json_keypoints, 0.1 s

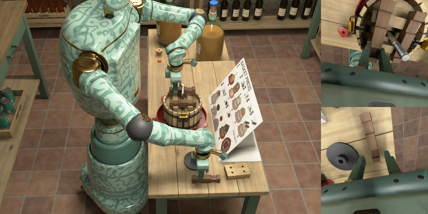R 517 -259 69, 0 1 -100, 30 -95 -1, 46. L 317 59 211, 1 0 -100, 31 -95 0, 21. Base. Camera 650 -1197 1366, -22 68 -70, 96 30 -1
{"right": {"points": [516.8, -259.7, 188.5, 506.9, -227.7, 68.7, 526.6, -290.3, 68.3]}, "left": {"points": [316.7, 58.9, 331.0, 323.8, 39.7, 211.0, 311.1, 78.6, 211.0]}, "base": [0.0, 0.0, 0.000]}

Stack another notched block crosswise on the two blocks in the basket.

{"right": {"points": [512.1, -260.5, 164.0, 502.3, -228.4, 44.2, 522.1, -291.0, 43.8]}, "left": {"points": [316.6, 58.0, 323.6, 320.6, 48.7, 203.6, 314.4, 67.7, 203.6]}, "base": [0.1, 0.1, 0.000]}
